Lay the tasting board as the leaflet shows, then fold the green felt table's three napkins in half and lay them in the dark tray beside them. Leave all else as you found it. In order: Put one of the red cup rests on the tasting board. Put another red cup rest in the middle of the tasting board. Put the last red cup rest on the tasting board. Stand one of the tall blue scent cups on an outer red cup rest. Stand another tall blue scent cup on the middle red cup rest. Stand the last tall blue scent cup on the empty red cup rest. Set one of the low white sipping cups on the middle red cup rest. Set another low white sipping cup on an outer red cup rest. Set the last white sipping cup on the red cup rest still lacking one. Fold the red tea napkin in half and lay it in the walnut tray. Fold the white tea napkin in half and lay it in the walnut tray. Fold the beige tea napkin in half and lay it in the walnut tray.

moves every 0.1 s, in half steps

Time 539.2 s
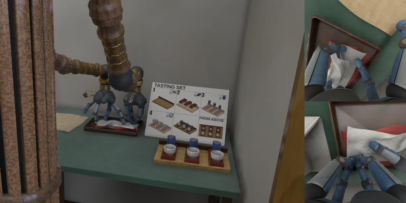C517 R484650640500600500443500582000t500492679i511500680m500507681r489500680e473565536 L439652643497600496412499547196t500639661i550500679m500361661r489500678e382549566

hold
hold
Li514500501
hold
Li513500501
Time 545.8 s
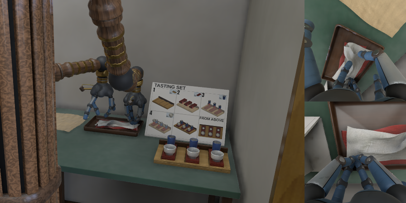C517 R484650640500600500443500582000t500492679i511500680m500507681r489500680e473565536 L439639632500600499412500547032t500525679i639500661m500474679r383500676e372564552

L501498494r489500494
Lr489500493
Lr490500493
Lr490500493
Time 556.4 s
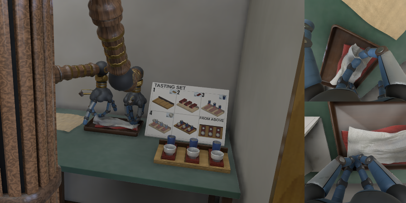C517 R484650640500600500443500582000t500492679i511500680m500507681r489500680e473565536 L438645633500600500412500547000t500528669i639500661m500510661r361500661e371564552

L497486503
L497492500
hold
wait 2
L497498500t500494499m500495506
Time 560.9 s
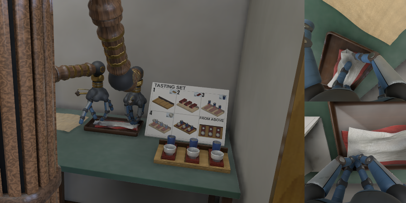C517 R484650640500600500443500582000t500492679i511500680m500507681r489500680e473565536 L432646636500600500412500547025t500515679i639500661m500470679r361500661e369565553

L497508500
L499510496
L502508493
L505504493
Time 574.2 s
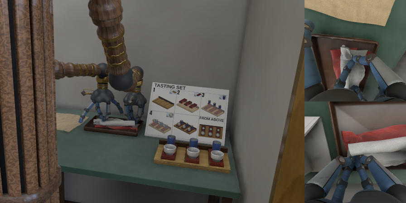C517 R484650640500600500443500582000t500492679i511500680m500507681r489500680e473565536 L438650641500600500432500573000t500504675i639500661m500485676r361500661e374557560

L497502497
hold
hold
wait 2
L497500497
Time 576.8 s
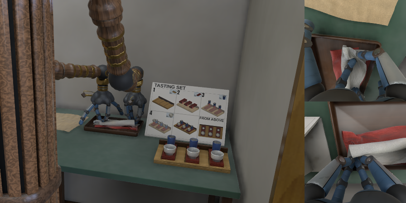C517 R484650640500600500443500582000t500492679i511500680m500507681r489500680e473565536 L438652640500600501432500573016t500526677i639500661m499490678r361500661e375557560

hold
hold
hold
Lt500515501
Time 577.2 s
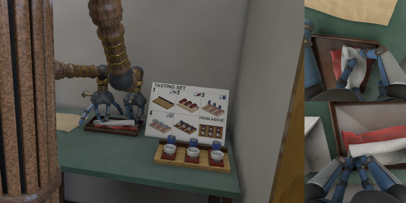C517 R484650640500600500443500582000t500492679i511500680m500507681r489500680e473565537 L438652641500600501432500573024t500533678i639500661m499490678r361500661e375557560

hold
hold
hold
hold
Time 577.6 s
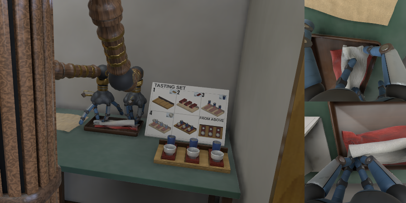C517 R484650640500600500443500582000t500492679i511500680m500507681r489500680e473565537 L438652641500600501432500573037t500547679i639500661m499490678r361500661e375557560

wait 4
L495500497
L495494497
L496488498
L496480498
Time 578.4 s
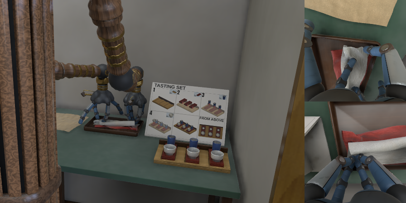C517 R484650640500600500443500582000t500492679i511500680m500507681r489500680e473565536 L438650641500600500432500573039t500547679i639500661m500489679r361500661e374558560

L495472497
L491470495
L489470496
L492482496498500501500
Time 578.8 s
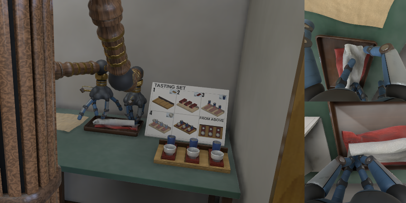C517 R484650640500600500443500582000t500492679i511500680m500507681r489500680e473565536 L436644640500600501432500573041t500547679i639500661m499487680r361500661e372560558

hold
hold
hold
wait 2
Lt500487500m501493501
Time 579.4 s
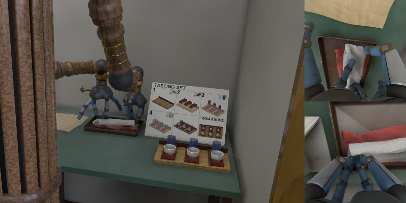C517 R484650640500600500443500582000t500492679i511500680m500507681r489500680e473565536 L436644640499600500432500573041t500547679i639500661m499487680r361500661e372559559

hold
Lm501493501
Lm501493501
Lm501493500
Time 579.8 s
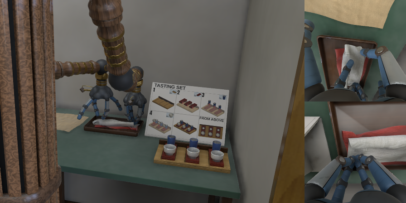C517 R484650640500600500443500582000t500492679i511500680m500507681r489500680e473565536 L436645640499600500432500573037t500535679i639500661m500479681r361500661e372559559

Lm500493500
Rr542500466 Lm500493500
Lm500493500
Lm500493500
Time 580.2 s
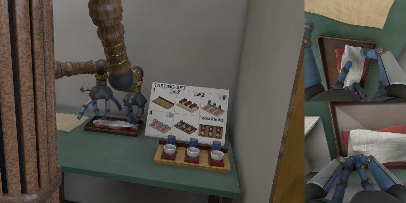C517 R484650640500600500443500582000t500492679i511500680m500507681r489500680e473565536 L436644640499600500432500573045t500534679i639500661m500470681r361500661e372559559

Lm500493499
Lm500496499
Lm500499498
hold
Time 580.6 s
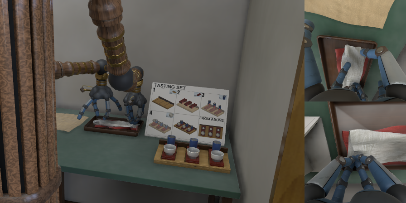C517 R484650640500600500443500582000t500492679i511500680m500507681r489500680e473565536 L436644640499600500432500573050t500535679i639500661m500465680r361500661e372559559

L496496495500504500500
L495496494500510500500
L491496492502514499500
L487496490502520499500
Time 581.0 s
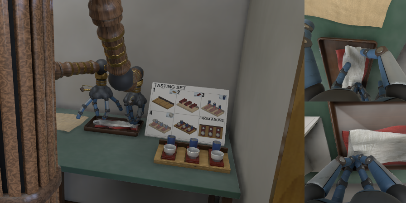C517 R484650640500600500443500582000t500492679i511500680m500507681r489500680e473565536 L436644639500600500437500577050t500535679i639500661m500465679r361500661e370561558

L484494487500526500500
L486492486500528500500
L485494484500530500500
L483496485500530500500
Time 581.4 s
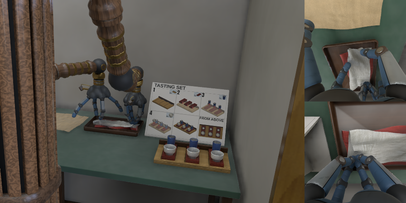C517 R484650640500600500443500582000t500492679i511500680m500507681r489500680e473565536 L433643636500600501454499589050t500535679i639500661m500465679r361500661e366564555

L486498488500528500500
L487506490500524500500
L491514492500514500500
L495520494
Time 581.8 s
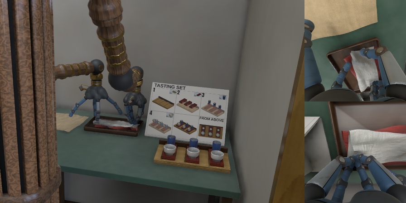C517 R484650640500600500443500582000t500492679i511500680m500507681r489500680e473565536 L431645634500600501470499595050t500535679i639500661m500465679r361500661e364566553

L497520497
L499516498500500500500
L499512498
L499508498
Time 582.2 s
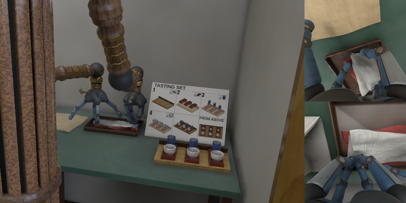C517 R484650640500600500443500582000t500492679i511500680m500507681r489500680e473565536 L430649634500600500470500596050t500535679i639500661m500465679r361500661e364565554

hold
hold
L497498497
hold
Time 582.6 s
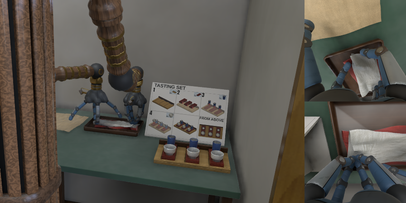C517 R484650640500600500443500582000t500492679i511500680m500507681r489500680e473565536 L430649634500600500470500596050t500535679i639500661m500465679r361500661e364565554

hold
L500500497
L502502496
L503504495499502498500
L503504495
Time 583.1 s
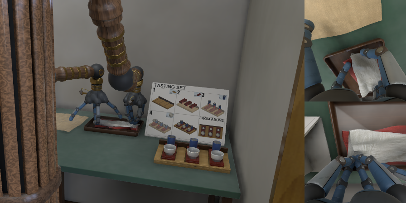C517 R484650640500600500443500582000t500492679i511500680m500507681r489500680e473565536 L431650634500600500471500596050t500535679i639500661m500465679r361500661e365565554

L501502494
hold
hold
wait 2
L499500498
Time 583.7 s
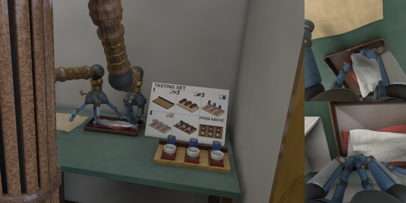C517 R484650640500600500443500582000t500492679i511500680m500507681r489500680e473565536 L431651633500600500471500596050t500535679i639500661m500466679r361500661e365565553

L499502498
L499502498
L499502498
L499502498
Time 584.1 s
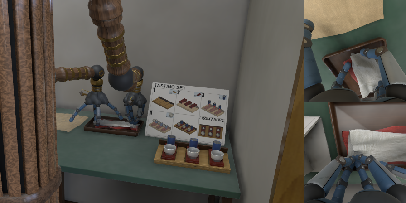C517 R484650640500600500443500582000t500492679i511500680m500507681r489500680e473565536 L431652633500600500471500596050t500535679i639500661m500466679r361500661e365565554

L499502498501498502500
L499502498
L499504498
hold
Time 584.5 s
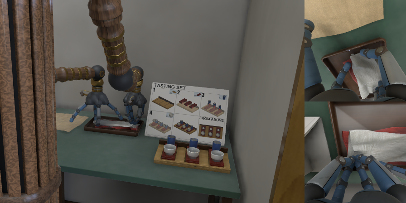C517 R484650640500600500443500582000t500492679i511500680m500507681r489500680e473565536 L432652634500600500470500596049t500534679i639500661m500466678r361500661e366565554

L496506498t500501500
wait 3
Lm500491500
hold
Lm500490501
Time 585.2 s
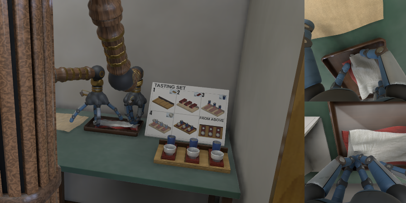C517 R484650640500600500443500582000t500492679i511500680m500507681r489500680e473565537 L432652634500600500470500596053t500533678i639500661m500461677r361500661e366565554

Lm500489502
Lm500490502
hold
hold
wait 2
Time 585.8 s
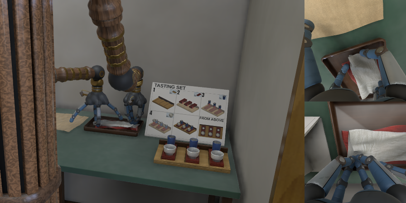C517 R484650640500600500443500582000t500492679i511500680m500507681r489500680e473565537 L432652634500600500470500595057t500533678i639500661m500456678r361500661e366565554

Lm500487502
hold
Lm500486502
Lm500486502
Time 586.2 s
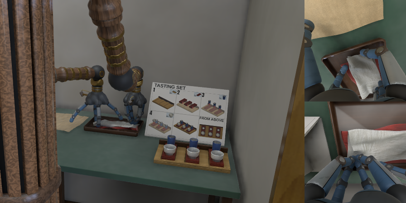C517 R484650640500600500443500582000t500492679i511500680m500507681r489500680e473565537 L432652634500600500470500595066t500534678i639500661m500449678r361500661e366565554

Lt500502501m500486501
Lm500486501
Lt500503502m500486501
hold
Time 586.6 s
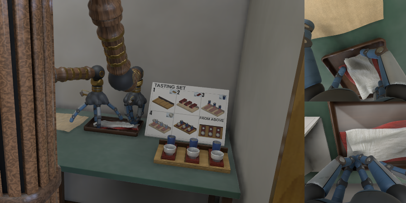C517 R484650640500600500443500582000t500492679i511500680m500507681r489500680e473565536 L432652634500600500470500595079t500534679i639500661m499436678r361500661e366565554

Lt500504502
hold
Lt500504501
Lt500504500
hold
L498502494507500502500t500503500
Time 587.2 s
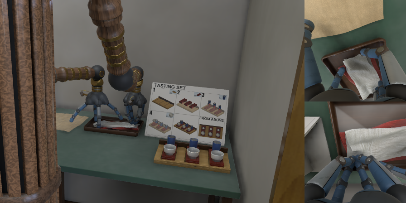C517 R484650640500600500443500582000t500492679i511500680m500507681r489500680e473565537 L432652634500600500470500595084t500537679i639500661m499434678r361500661e366565554

L498498494514500504500t500501500
L498498491517500505500t500498500
L499498493517502505500t500497500
L499498493518502506500
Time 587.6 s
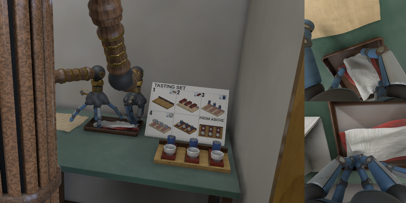C517 R484650640500600500443500582000t500492679i511500680m500507681r489500680e473565536 L432650633498600509471491595083t500536679i639500661m499434678r361500661e364568550

L498498494518500506500
hold
L497504497
hold
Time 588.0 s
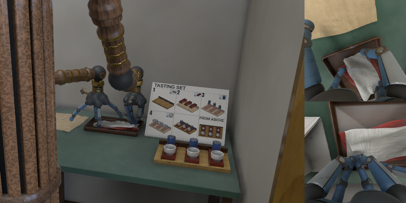C517 R484650640500600500443500582000t500492679i511500680m500507681r489500680e473565537 L432649633496599515471484594082t500535679i639500661m499433678r361500661e363570547

hold
hold
L496504501
L495502504
L496502508
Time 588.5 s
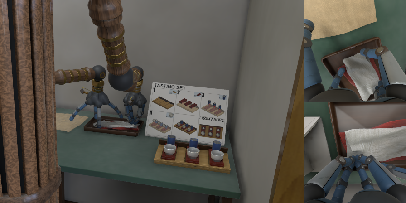C517 R484650640500600500443500582000t500492679i511500680m500507681r489500680e473565537 L432649634496599515471484594085t500535679i639500661m499431678r361500661e363569548

L496502511
L496502511
L495502509
L493502511
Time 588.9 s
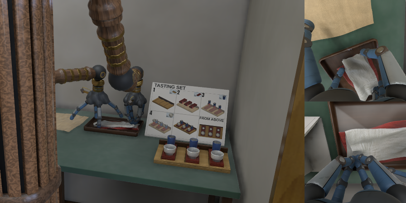C517 R484650640500600500443500582000t500492679i511500680m500507681r489500680e473565537 L431649636495599515471484594086t500535679i639500661m500430679r361500661e364568549

L494502512
L496500511
L496500511
L496500511
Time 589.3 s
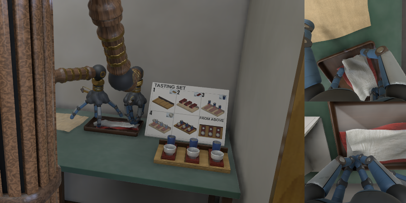C517 R484650640500600500443500582000t500492679i511500680m500507681r489500680e473565537 L431649639495599515471484594086t500535679i639500661m500430679r361500661e364567551

L496500508
hold
hold
hold
L497496497500500500500
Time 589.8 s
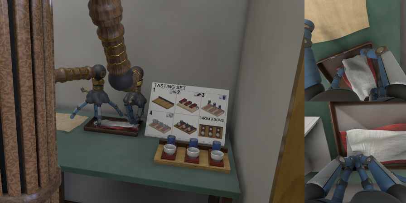C517 R484650640500600500443500582000t500492679i511500680m500507681r489500680e473565536 L431649640495599516471484594086t500535679i639500661m500430679r361500661e364567552

L499496496
L499492493499500498500
L501486489496500498500
L503484485493500498500
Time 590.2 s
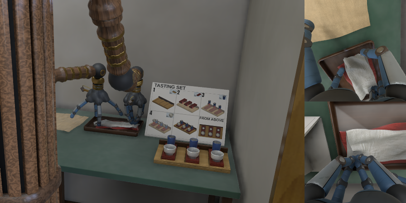C517 R484650640500600500443500582000t500492679i511500680m500507681r489500680e473565536 L431647638496599513471486595086t500535679i639500661m500430679r361500661e364567551

L505484483490500498500
L505490481489500496500
L507494479489500496500
L507498479490500498500
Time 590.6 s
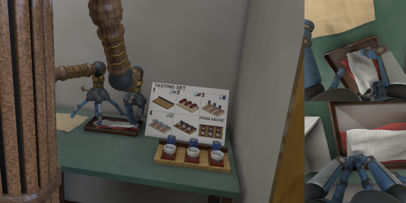C517 R484650640500600500443500582000t500492679i511500680m500507681r489500680e473565536 L433645634499600506471494596086t500535679i639500661m500430679r361500661e364566552

L505498483490500498500
L502498486493500498500
L500498490496500498500
hold
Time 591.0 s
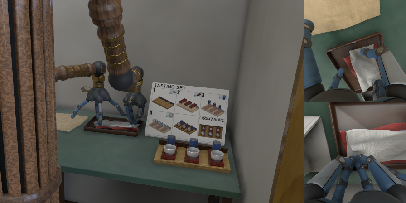C517 R484650640500600500443500582000t500492679i511500680m500507681r489500680e473565536 L434645632500600501471499596086t500535679i639500661m500430679r361500661e365566552

hold
hold
Lt500495500m500511501
Lm500507502
Lm500508502
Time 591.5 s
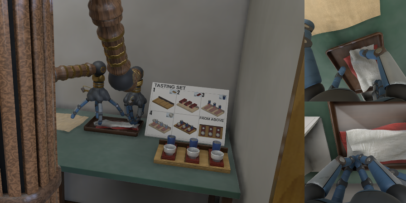C517 R484650640500600500443500582000t500492679i511500680m500507681r489500680e473565536 L434645632500600501471499596074t500531679i639500661m500437680r361500661e365566552

Lm500509502
Lm500510501
Lm500511500
Lm500512499
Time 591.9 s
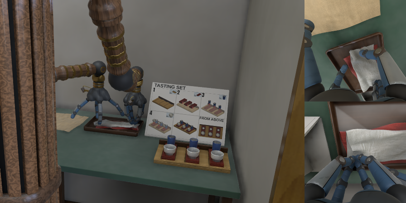C517 R484650640500600500443500582000t500492679i511500680m500507681r489500680e473565536 L434645632500600501471499596063t500530679i639500661m500448682r361500661e365566552

Lm500512499
Lm500512499
Lm500512498
Lm500510498
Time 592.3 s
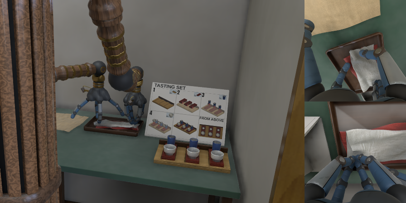C517 R484650640500600500443500582000t500492679i511500680m500507681r489500680e473565536 L434645632500600501471499596048t500530679i639500661m500463680r361500661e365566552

hold
hold
L499500498
L499504498
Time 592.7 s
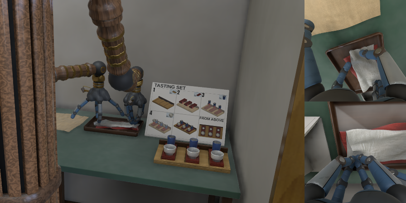C517 R484650640500600500443500582000t500492679i511500680m500507681r489500680e473565536 L434646632500600501471499596044t500530679i639500661m500467679r361500661e365566552

L499506498
L499508498499500498500
L499510498
L499512498
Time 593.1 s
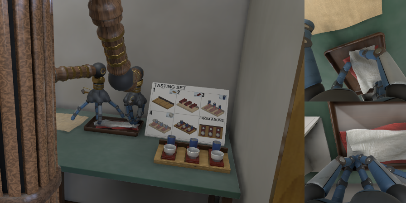C517 R484650640500600500443500582000t500492679i511500680m500507681r489500680e473565536 L434648632500600501471500596044t500530679i639500661m500467679r361500661e365566553

L497512497498500501500
L499508498
L499506498
hold
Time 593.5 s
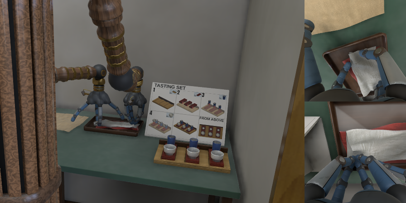C517 R484650640500600500443500582000t500492679i511500680m500507681r489500680e473565536 L434651632500600500471500596044t500530679i639500661m500467679r361500661e366565553

L497502497
hold
L499498498
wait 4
L499500498
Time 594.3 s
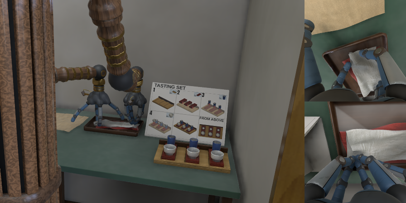C517 R484650640500600500443500582000t500492679i511500680m500507681r489500680e473565536 L434651632500600500471500596044t500530679i639500661m500467679r361500661e366565553

L499502498
L500502497
L499502496
L497502497
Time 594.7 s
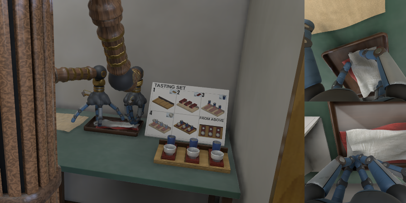C517 R484650640500600500443500582000t500492679i511500680m500507681r489500680e473565536 L434651632500600500471500596044t500530679i639500661m500467679r361500661e366565553

L499504498
hold
L500506497
L500508497499498498500
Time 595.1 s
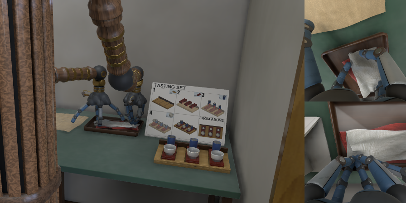C517 R484650640500600500443500582000t500492679i511500680m500507681r489500680e473565537 L434652632500600500471500596042t500530679i639500661m500468678r361500661e367565554

hold
hold
Lm500492500
Lm500493499
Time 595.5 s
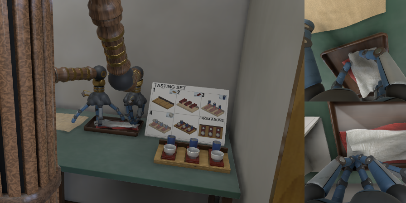C517 R484650640500600500443500582000t500492679i511500680m500507681r489500680e473565537 L435652632500600500470500595044t500529678i639500661m500466678r361500661e367564554

Lm500492500
L498506494500502500500m500490501
Lm500489501
Lm500489501
